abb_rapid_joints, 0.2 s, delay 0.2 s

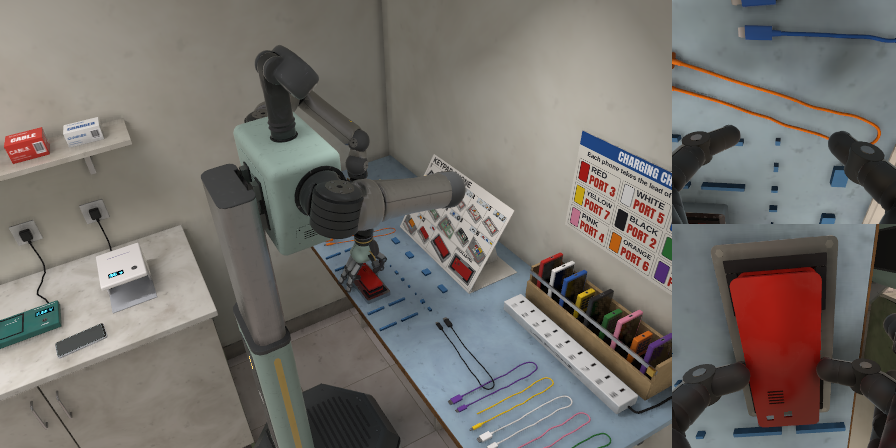R joints 76 -5 -117 109 -70 -22 24, 264 51 891, -1 0 -100, -100 0 1, 44, tips 0 -32 129, 23 78 145, 0 30 131, -23 85 143. L joints 88 59 -122 120 -61 -17 -33, 379 299 923, 0 0 -100, 100 -1 0, 64, tips 0 42 140, 23 -103 129, 0 -39 141, -23 -103 129. Torso joints 882. Base. Camera -286 -1140 2066, 29 75 -59, 90 -43 -10
T_ROB_R: MoveAbsJ [75.7,-4.6,-117.0,109.4,-69.6,-21.8,23.5], vmax, fine, tool0;
T_ROB_R: g_MoveTo 44.2;
T_ROB_R: Set_thumb [0.0,-32.4,129.3];
T_ROB_R: Set_index [23.0,77.9,144.5];
T_ROB_R: Set_middle [0.0,29.6,130.7];
T_ROB_R: Set_ring [-23.0,84.7,142.7];
T_ROB_L: MoveAbsJ [88.3,58.9,-122.3,120.4,-60.6,-17.4,-33.2], vmax, fine, tool0;
T_ROB_L: g_MoveTo 63.6;
T_ROB_L: Set_thumb [0.0,41.9,139.8];
T_ROB_L: Set_index [23.0,-102.5,129.0];
T_ROB_L: Set_middle [0.0,-39.4,140.9];
T_ROB_L: Set_ring [-23.0,-102.5,129.0];
Set_torso [882.0];
Set_base [0.0,0.0,0.0];

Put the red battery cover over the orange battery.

T_ROB_R: MoveAbsJ [75.6,-4.3,-117.1,109.6,-69.5,-22.0,23.4], vmax, fine, tool0;
T_ROB_R: g_MoveTo 29.2;
T_ROB_R: Set_thumb [0.0,-27.6,127.5];
T_ROB_R: Set_index [23.0,78.0,144.5];
T_ROB_R: Set_middle [0.0,22.4,128.4];
T_ROB_R: Set_ring [-23.0,89.2,139.6];
T_ROB_L: g_MoveTo 63.8;
T_ROB_L: Set_thumb [0.0,41.2,139.0];
T_ROB_L: Set_index [23.0,-102.3,129.0];
T_ROB_L: Set_middle [0.0,-39.5,140.8];
T_ROB_L: Set_ring [-23.0,-102.3,129.0];
Set_base [0.0,-0.1,0.0];
